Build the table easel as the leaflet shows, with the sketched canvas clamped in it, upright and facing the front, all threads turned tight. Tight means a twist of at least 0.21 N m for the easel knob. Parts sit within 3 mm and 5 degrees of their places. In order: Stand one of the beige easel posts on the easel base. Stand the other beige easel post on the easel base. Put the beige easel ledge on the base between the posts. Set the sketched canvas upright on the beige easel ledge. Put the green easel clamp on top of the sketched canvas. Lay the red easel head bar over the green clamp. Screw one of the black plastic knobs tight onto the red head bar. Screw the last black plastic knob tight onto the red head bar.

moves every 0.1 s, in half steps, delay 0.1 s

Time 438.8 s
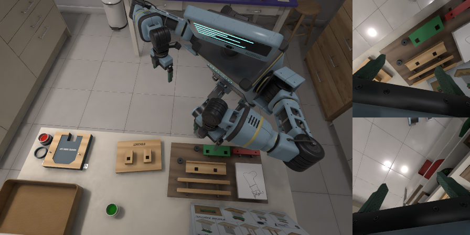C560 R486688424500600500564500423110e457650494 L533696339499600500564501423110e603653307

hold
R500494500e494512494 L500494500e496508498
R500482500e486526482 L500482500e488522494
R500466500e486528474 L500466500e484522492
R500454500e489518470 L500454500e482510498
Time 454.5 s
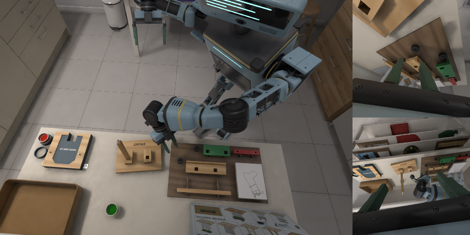C560 R475649431503583444600501506110e464651523 L498718336533586462576500565036e551648339

B501499502
B503495510
B507490520
B512485531
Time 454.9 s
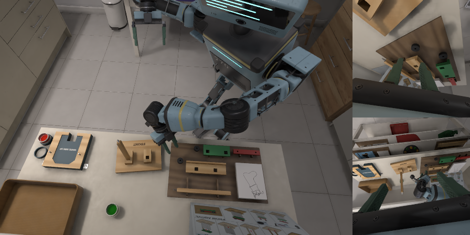C560 R474649429505583444600501509110e459651520 L499718334533587463574500567036e552648338

B516481541
B519477550
B523473558
B525470564
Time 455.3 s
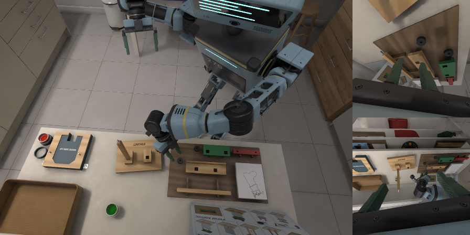C560 R465649414513583446597501524110e437651502 L504718324539587468564500577036e556648336

B527468569
B529467574
B530466576
B530465577
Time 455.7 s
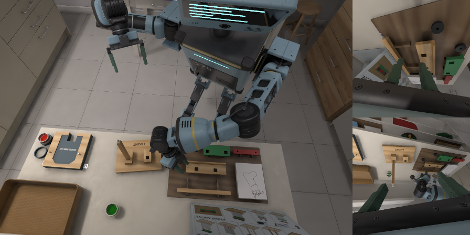C560 R457649393523583449591501542110e417651479 L512718312544587476548500588036e561648334

B530466575
B528467572
B527469568
B525471564
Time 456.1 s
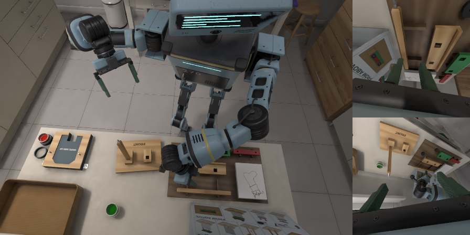C560 R453649363535583456578500563110e391651431 L527718299549587488525500597036e569648332

B522474557
B518477549
B515482539
B511486529
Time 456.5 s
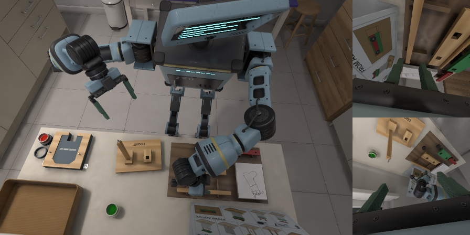C560 R454650347541583462568500573110e384651408 L536718293550587495511500599036e573648332

B507491520
B503496509
hold
hold
